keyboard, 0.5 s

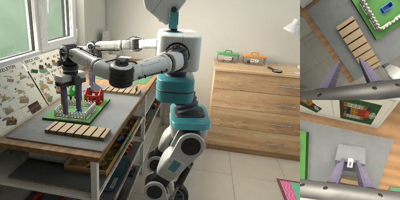R -377 576 1886, 0 100 0, 14 0 99, 37. L -323 482 1161, 0 100 0, 58 0 82, 62. Base. Camera 641, 2 34 94, 100 -5 0

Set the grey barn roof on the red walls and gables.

R> r4 x37
